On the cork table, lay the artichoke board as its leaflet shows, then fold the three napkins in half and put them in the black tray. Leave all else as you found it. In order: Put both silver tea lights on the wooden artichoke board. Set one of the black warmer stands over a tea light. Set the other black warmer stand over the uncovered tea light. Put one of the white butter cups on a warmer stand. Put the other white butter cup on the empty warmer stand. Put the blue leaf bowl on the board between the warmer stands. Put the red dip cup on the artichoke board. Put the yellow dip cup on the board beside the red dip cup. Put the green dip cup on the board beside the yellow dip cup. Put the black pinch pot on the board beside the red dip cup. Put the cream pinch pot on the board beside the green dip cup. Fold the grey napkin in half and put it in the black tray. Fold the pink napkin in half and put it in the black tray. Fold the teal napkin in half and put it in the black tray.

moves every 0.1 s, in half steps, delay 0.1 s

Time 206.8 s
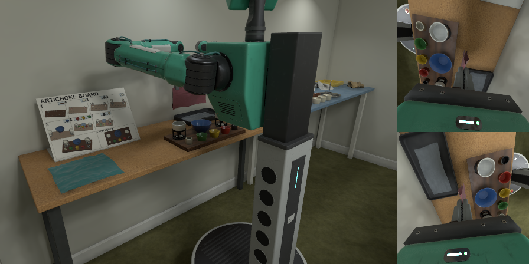C520 R508565630499600500562500421002e599528646 L473566601500600500438500579002e422512523

R500502498 B500435503
B499438502
B500444501
B500453501
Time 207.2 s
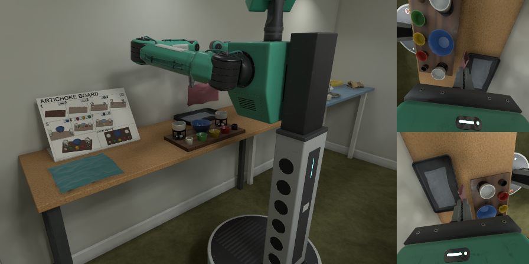C520 R529565647499600500562500422002e619528664 L494566618500600500438500578002e443512539

B500463501
B499475501
B500488500
hold
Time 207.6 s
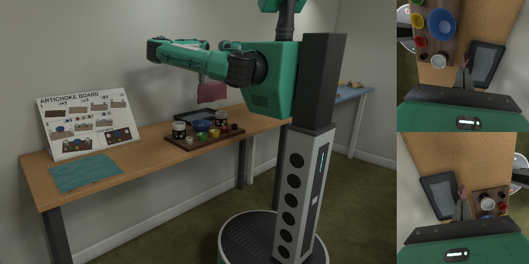C520 R541565658499600500563500422002e631528674 L506566628500600500437500578002e455512548

hold
hold
L504500499
hold
